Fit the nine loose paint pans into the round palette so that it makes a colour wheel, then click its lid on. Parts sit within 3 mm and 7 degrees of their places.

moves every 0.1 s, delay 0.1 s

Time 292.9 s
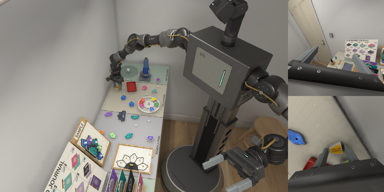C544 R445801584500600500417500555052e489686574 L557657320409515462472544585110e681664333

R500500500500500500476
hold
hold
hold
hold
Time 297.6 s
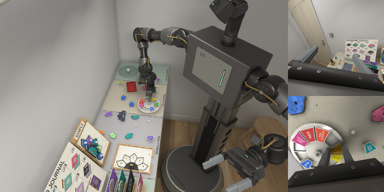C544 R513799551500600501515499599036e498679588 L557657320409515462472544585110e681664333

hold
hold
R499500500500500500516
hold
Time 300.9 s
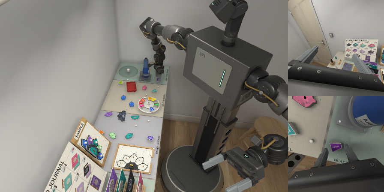C544 R532797614500600500463500593052e509670599 L557657320409515462472544585110e681664333

R500512500
R501507500
R500503500
hold
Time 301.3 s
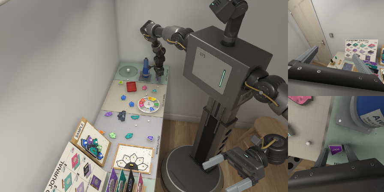C544 R532801614500600500463500593052e510675599 L557657320409515462472544585110e681664333

hold
hold
R500500500500500500476
hold
hold
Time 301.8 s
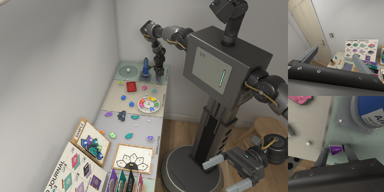C544 R532801614500600500463500593041e510675599 L557657320409515462472544585110e681664333

hold
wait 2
R500496500
R498489499
R491477494502502501500
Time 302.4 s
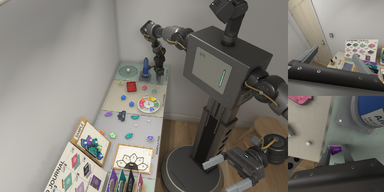C544 R532801613500600500463500593036e510675599 L557657320409515462472544585110e681664333

R480465485505507502500
R468461475509511505500
R461465468513514509500
R457475462513515512500
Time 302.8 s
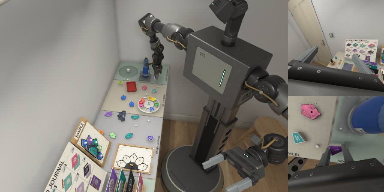C544 R523787606495599509474490596036e506656600 L557657320409515462472544585110e681664333

R455485458510517514500
R457493455505518513500
R460498451499518511500
R465500445494518510500
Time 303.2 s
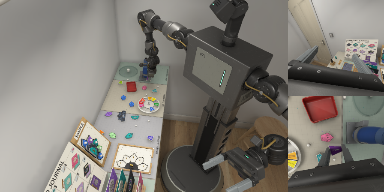C544 R506781589481595523501476597036e504656598 L557657320409515462472544585110e681664333

R473500442491519509500
R481500439489519507500
R489500437488518505500
R496501436486518502500e487524485
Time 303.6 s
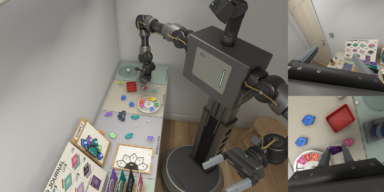C544 R497781568476595518525488596036e502662596 L557657320409515462472544585110e681664333

R502503437483517497500
R506506437481516493500
R511512438482515490500
R511518445486513490500
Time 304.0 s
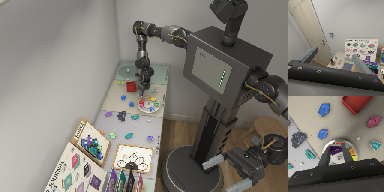C544 R497783542481598502547508588036e497671590 L557657320409515462472544585110e681664333

R510525458491510492500
R506523473495506496500
R504516488498503499500
R501508497
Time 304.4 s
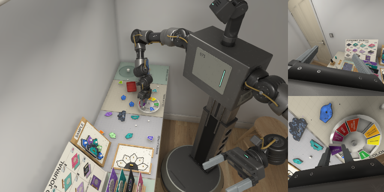C544 R501792524491599489561514578036e494684582 L557657320409515462472544585110e681664333

hold
R500500501
hold
hold
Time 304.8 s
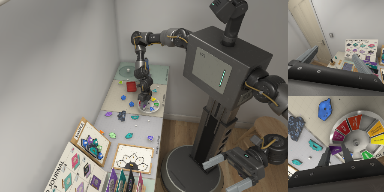C544 R501793524491599489561514578036e494685581 L557657320409515462472544585110e681664333

hold
R500502501
R500504501501501500500
R500506500
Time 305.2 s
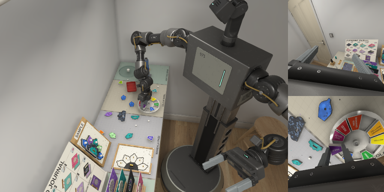C544 R501794524491599489561514578036e494685581 L557657320409515462472544585110e681664333

R500506500
R500506500
R500506500
R501505501
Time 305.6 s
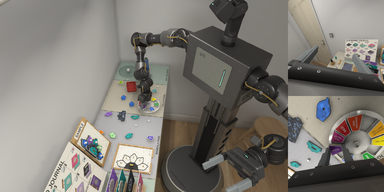C544 R501796524491599490562513577036e494687581 L557657320409515462472544585110e681664333

R502503503
R503501504501500499500
R502501503502500498500
R501503501504500496500
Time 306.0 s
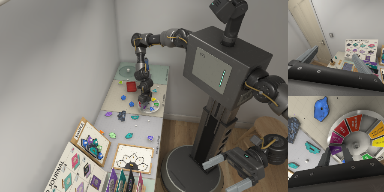C544 R502797525492599491562512577036e494687580 L557657320409515462472544585110e681664333

R500504500506500495500
R500504499507500495500
R499503499506500496500
R499502499
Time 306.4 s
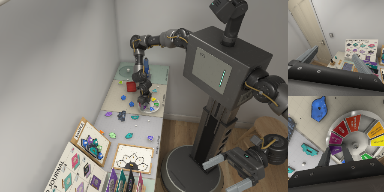C544 R502799525498600499562502578036e491691575 L557657320409515462472544585110e681664333

hold
hold
hold
hold
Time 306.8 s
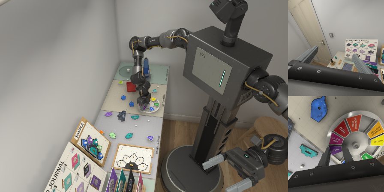C544 R502799525499600500563500578036e491691574 L557657320409515462472544585110e681664333

R500500500500500500516
hold
hold
hold
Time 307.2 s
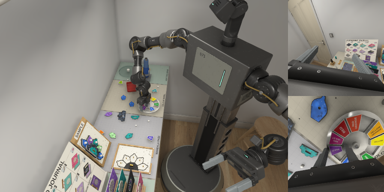C544 R502799525499600500563500578052e491691574 L557657320409515462472544585110e681664333

R500496501
R499489502
R494478509501499502500
R486467521502497505500
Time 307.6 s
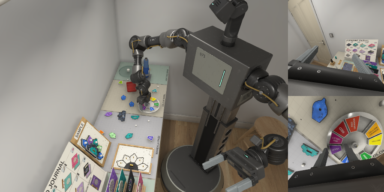C544 R501797525499600500562500578052e491690575 L557657320409515462472544585110e681664333

R478466535503494510500
R471474545505492514500
R468485551507492515500
R466493554509492513500
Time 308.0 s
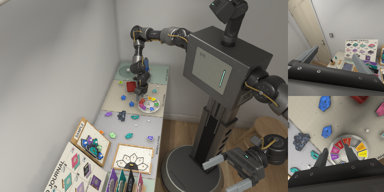C544 R492785540484599505555505583052e493677585 L557657320409515462472544585110e681664333

R465498556510491509500
R465500554509490504500
R464499555507490501500
R464499554505490499500
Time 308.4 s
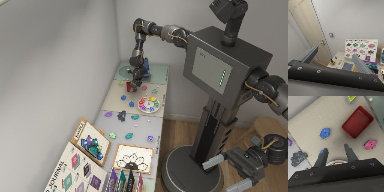C544 R477784562472595514543499590052e498667592 L557657320409515462472544585110e681664333

R465500554503491496500
R465501554500491494500
R465502555497491493500
R465505555494491493500
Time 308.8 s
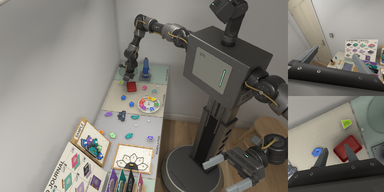C544 R462784584476596513531495595052e500661595 L557657320409515462472544585110e681664333

R469512548494492494500
R477521537496494497500
R486523522498496499500e491528486
R494517510
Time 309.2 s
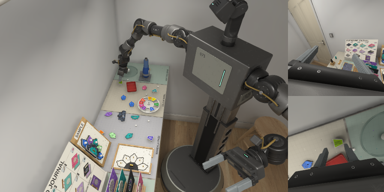C544 R451791602483598504520500598052e498670591 L557657320409515462472544585110e681664333

R497507502
R501503500
hold
hold
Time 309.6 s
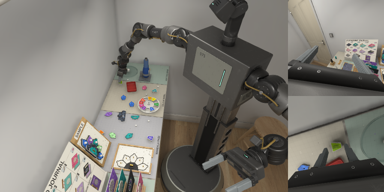C544 R450793603482598504520500598052e497672590 L557657320409515462472544585110e681664333

hold
R500506500
R500512500
R501517500
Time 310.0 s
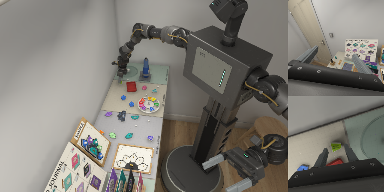C544 R450795603482598504520500598052e497675589 L557657320409515462472544585110e681664333

R501516500
R500513500
R500508500
hold
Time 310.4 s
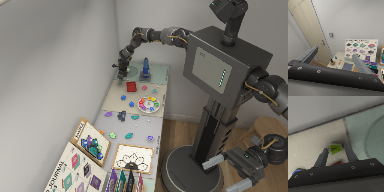C544 R450801603482598504520500598052e496680586 L557657320409515462472544585110e681664333

hold
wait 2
R500500500500500500476
hold
hold
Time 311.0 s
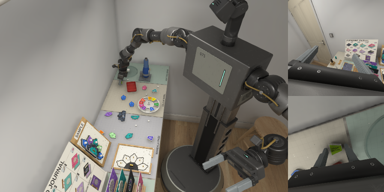C544 R450801603482598504520500598052e496680586 L557657320409515462472544585110e681664333

hold
hold
hold
R500499500
R501492499500500500490
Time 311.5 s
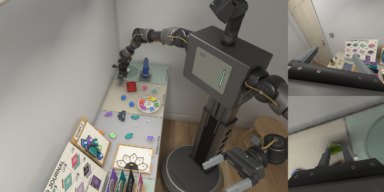C544 R450801603482598504520500598036e496680586 L557657320409515462472544585110e681664333

R503483497500498500500
R513470490503490499500
R523461481507481499500
R533461473511475500500
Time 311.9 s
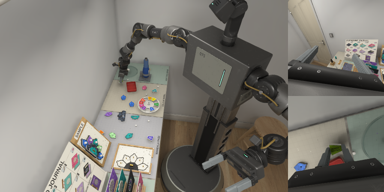C544 R453793600482598505512497599036e497673590 L557657320409515462472544585110e681664333

R539470468513471501500
R542483465515469500500
R541492465515468500500
R541498465513467497500
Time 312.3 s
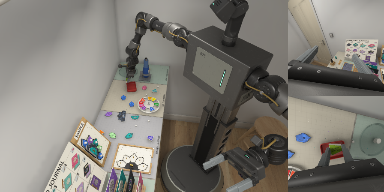C544 R471782586475595517467475591036e502657597 L557657320409515462472544585110e681664333

R541500467510466495500
R540500467509466493500
R540500467508466493500
R540500467507466492500
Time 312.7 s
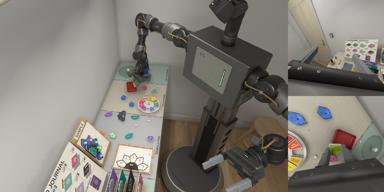C544 R485781574474595519431468565036e502659596 L557657320409515462472544585110e681664333

R540500467506466491500
R540501467503466489500
R538501468500468486500
R538502469495470483500
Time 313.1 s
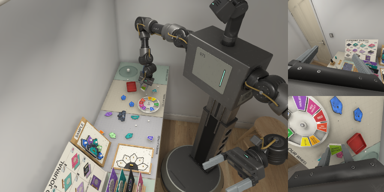C544 R504782560481597513404479519036e500665594 L557657320409515462472544585110e681664333

R537504469491471480500
R537508470487473479500
R537512469485474480500
R532520474487478484500e492519489
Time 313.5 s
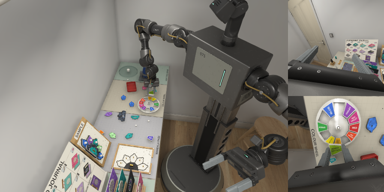C544 R519785547507600495402506481036e499668593 L557657320409515462472544585110e681664333

R524525480490483488500e492525486
R513521488494490494500
R506512496498496497500
R501505500500499500500
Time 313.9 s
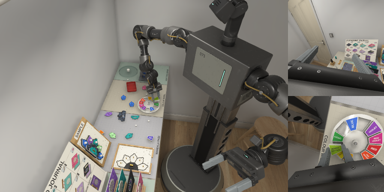C544 R526792542520597488408514464036e497676589 L557657320409515462472544585110e681664333

hold
R500500500
hold
hold
R499501500
